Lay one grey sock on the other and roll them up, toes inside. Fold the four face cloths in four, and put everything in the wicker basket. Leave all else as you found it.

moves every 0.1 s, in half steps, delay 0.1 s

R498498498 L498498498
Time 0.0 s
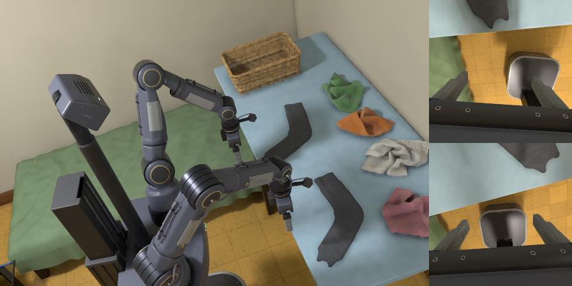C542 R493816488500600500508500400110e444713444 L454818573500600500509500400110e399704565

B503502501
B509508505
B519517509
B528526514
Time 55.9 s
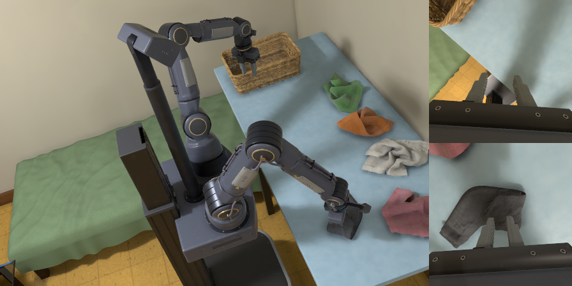C542 R539830488511596526462528412020e488709471 L476790659500600499582500443044e418701615

hold
R498498500
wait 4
R498498500
hold
hold
hold
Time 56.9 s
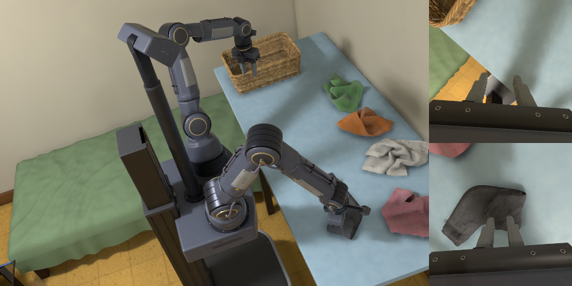C542 R538830488512595528463531412020e487710469 L476790659500600499582500443044e418701615

R496506497496504503510
R495512495491508505500
R495524495483512508500
R495532493477516509500
R495538493477516509500
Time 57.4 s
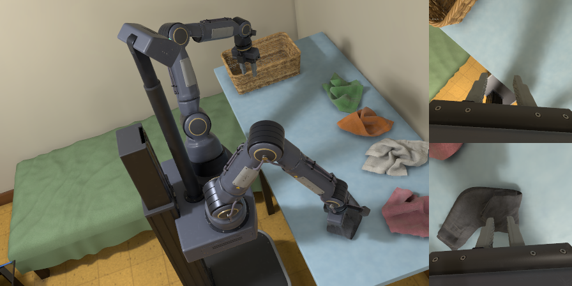C542 R538833487509597521457523413029e490710474 L476789659500600500582500443044e418701615

R495542493481512509500
R497540494491508505500
R498532498
R498518498500500500500
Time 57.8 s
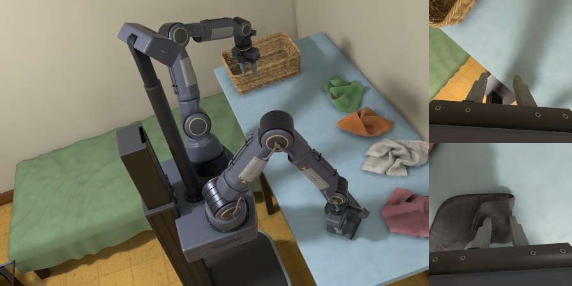C542 R537842486505600508448509415030e498714484 L476790660500600499582500443044e418701615

hold
hold
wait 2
R500502500
R500504500
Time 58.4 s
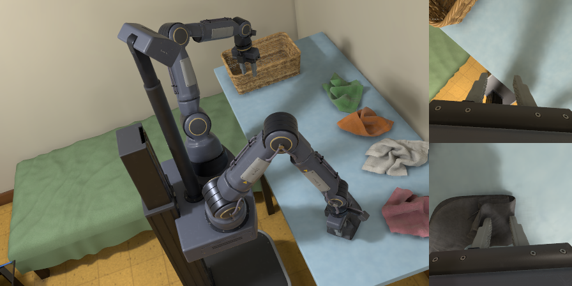C542 R537844486505600508448509415030e499715484 L476790659500600499582500443044e418701615

hold
hold
R498502498
R498504498
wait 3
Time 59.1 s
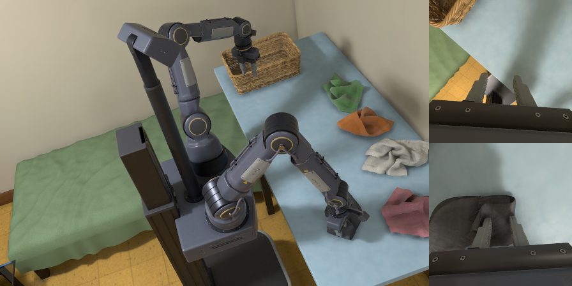C542 R537844486505600508448509415030e500716484 L476790659500600499582500443044e418701615

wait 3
R500504500500500500493
R500504502
R501502504
R501502504498500500493
R503504504
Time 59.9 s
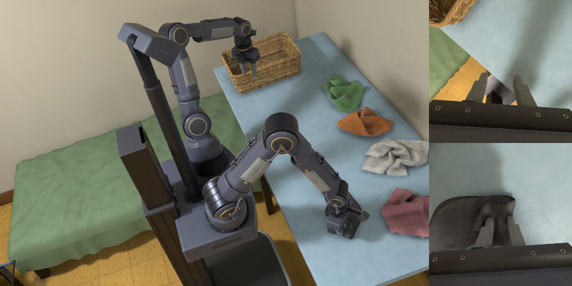C542 R538844486505600508448509415018e500716484 L476790659500600499582500443044e418701615

R503504504500500500493
R503502506
R501504506500500500496
R501504506
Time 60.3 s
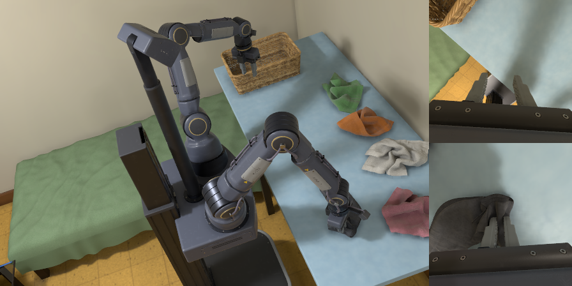C542 R538844487505600508448509415007e500716485 L476790659500600499582500443044e418701615

R500504502500500500497
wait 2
R498504500500500500504
R500500498
R500496500498500502500
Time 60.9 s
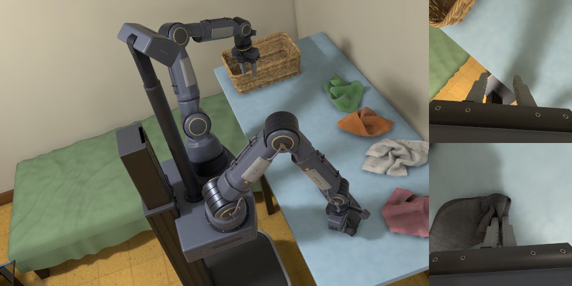C542 R539845488505600508448509415006e500716485 L476790659500600499582500443044e418701615

R499494504495498505500
R499488506489496506500
R501480506483494508500
R501474508479494511500
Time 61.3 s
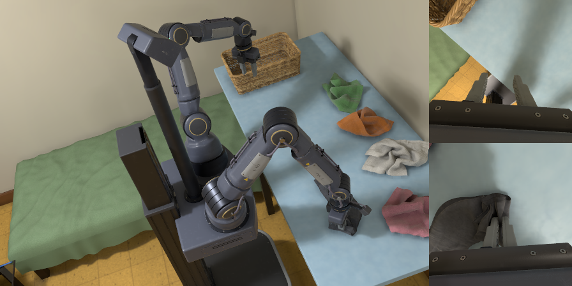C542 R539842488502600502450503414006e500716490 L476790659500600500582500443044e418701615

R501474508478494513500
R501476510476492513500
R501478510475490511500
R502480512473488512500
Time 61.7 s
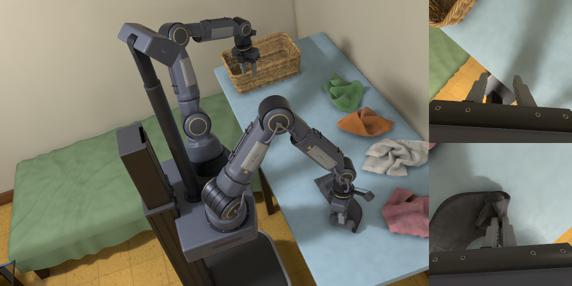C542 R539837491493599485455483412006e498716504 L476790659500600500582500443044e418701615

R502482512475490511500
R504486514475490511500
R502490512475488511500
R502494514475488509500
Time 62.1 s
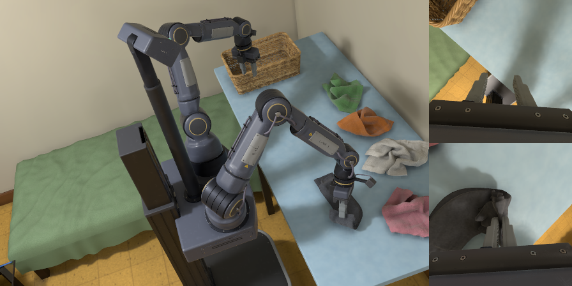C542 R540834494487593466464464414006e496720517 L476790660500600499582500443044e418701615

R502496514475488507500
R502496512473488508500
R502496512475488507500
R504496512475488507500
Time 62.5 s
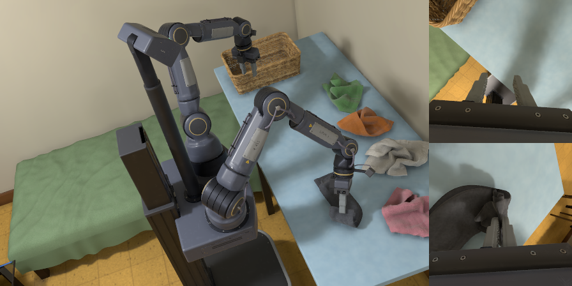C542 R541833497485584448474446420006e496726529 L476790660500600499582500443044e418701615

R504498512475486507500
R502500512477488507500
R501500510479490507500
R501500506484492504500
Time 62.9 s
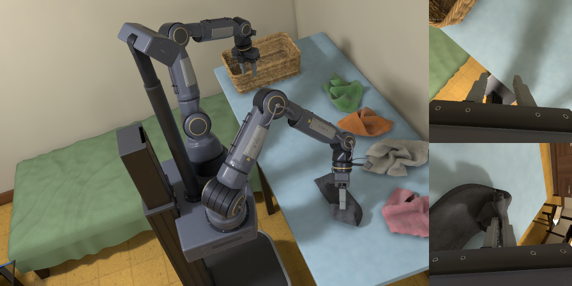C542 R542833500486572432485431429006e494734539 L476790660500600499582500443044e418701615

R501500504488494502500
hold
R498498500498498500500
hold
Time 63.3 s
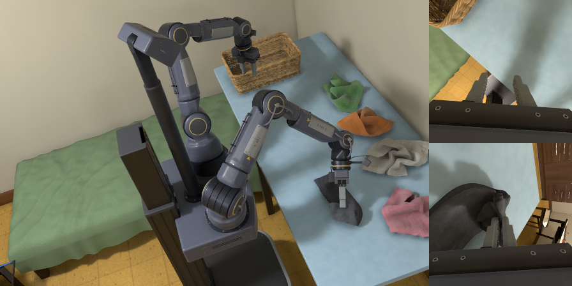C542 R542833501487567427488426434006e493738543 L476790660500600499582499443044e418701615

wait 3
R499500496
hold
R499500496
hold
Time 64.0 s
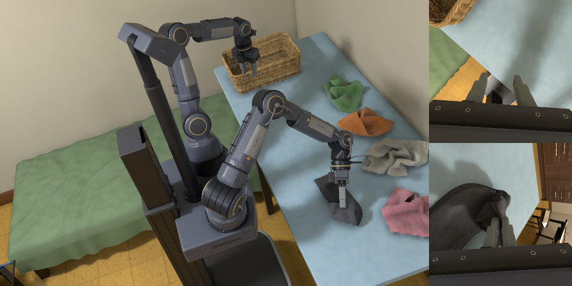C542 R542833501488567427489426434006e493738543 L476790660500600499582499443044e418701615

hold
R500502500496496501500
R501504504494492501500
R501508510490488501500
R502508512488486502500
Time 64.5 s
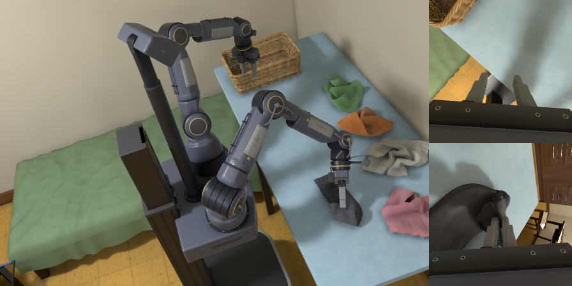C542 R542833501490565425491424436006e493740545 L476790660500600499582500443044e418701615

R504510514486482502500
R504510516486482502500
R504512518492482501500
R504512518498482500500
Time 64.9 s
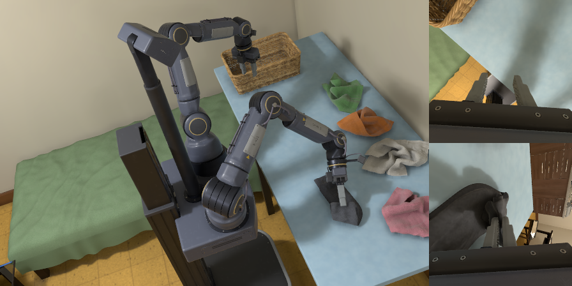C542 R543835504498557418499418443006e490745551 L476790660500600499582500443044e418701615

R503510520502482500500
R503510522502484500500
R504508518502486500500
R504508514502490500500
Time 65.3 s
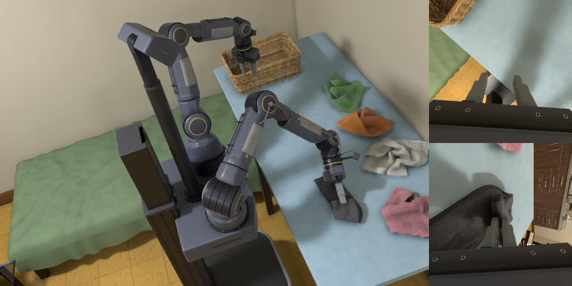C542 R544838509508557418506418443006e486747554 L476790660500600499582499443044e418701615

R501504506500494500500
hold
hold
hold
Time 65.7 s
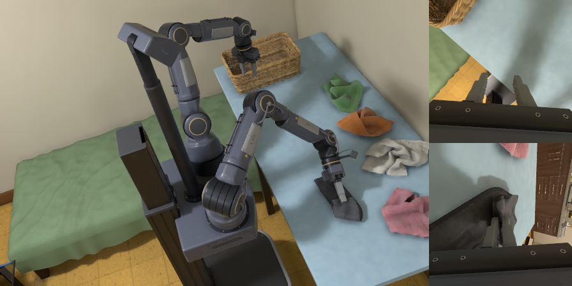C542 R545839511513557419509418444006e485747555 L476790660500600499582499443044e418701615

hold
hold
hold
hold
R500498498500500500515
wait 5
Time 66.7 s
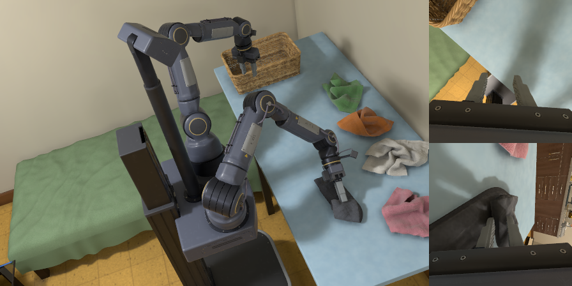C542 R545839511513557419509418444021e485747555 L476790660500600499582499443044e418701615

hold
R497500496
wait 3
R497494508
R497488521
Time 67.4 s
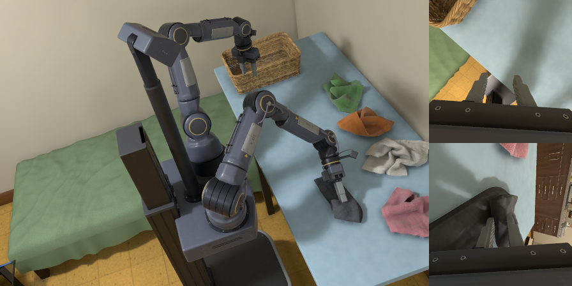C542 R545839511513557419509418444021e485747555 L476790660500600499582499443044e418701615

R496482529
R494476529504500501500
R494474519514500502500
R499474504527500505500
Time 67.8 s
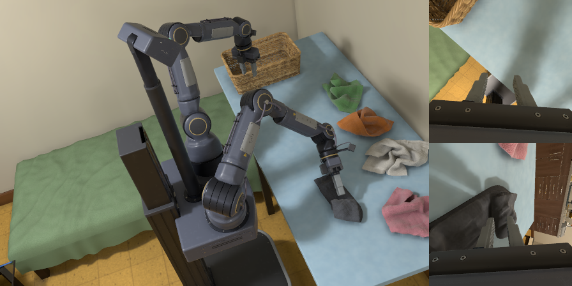C542 R544835517513559420510419442021e483745555 L476790660500600499582499443044e418701615

R499474492533500506500
R500472486537500505500
R502474482537502505500
R501476480537502505500
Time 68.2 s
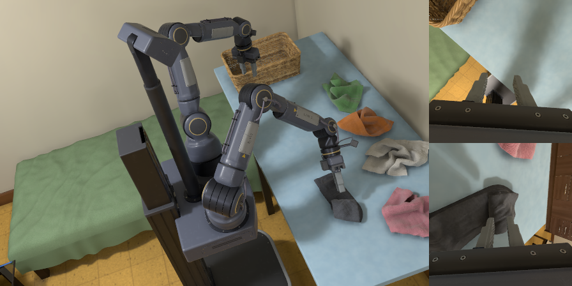C542 R544829516510577437512436424021e484730544 L476790660500600499582499443044e418701615

R501484478535500505500
R501490480537500505500
R501498480537500507500
R501502480537500507500
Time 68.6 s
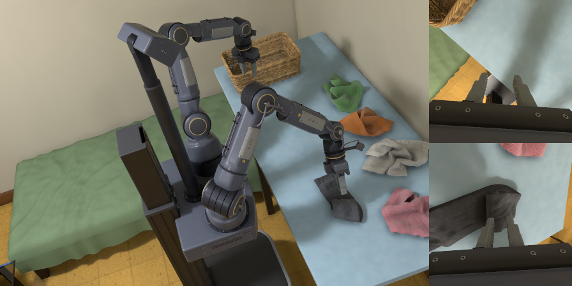C542 R545827512506591460514460410021e487718526 L476790660500600499582499443044e418701615

R501504480537500505500
R501504480537500505500
R501504480537500505500
R501504478535500505500
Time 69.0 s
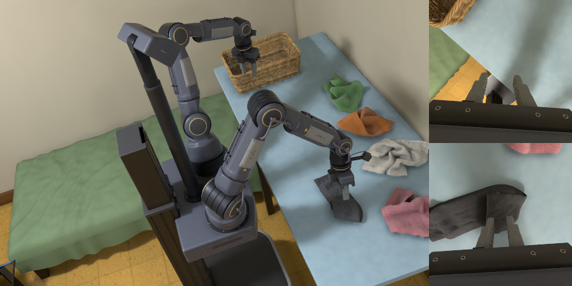C542 R545828508502599486516486402021e492712507 L476790660500600499582499443044e418701615

R501504480533500506500
R502504482529500504500
R500502486523500503500
R498502488516500502500
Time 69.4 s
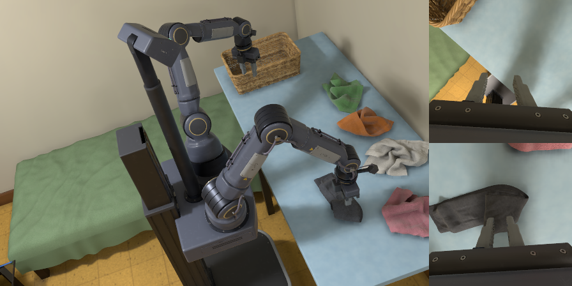C542 R546829504498600509516509402021e495712490 L476790659500600499582499443044e418701615

hold
hold
hold
hold
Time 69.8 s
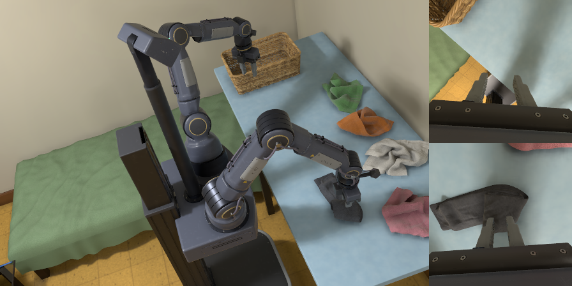C542 R546829503498599514516514402021e496713485 L476790659500600499582500443044e418701615

R499508494500506500520
R501520492500510500500
R501532490498516500500
R499538490496518501500
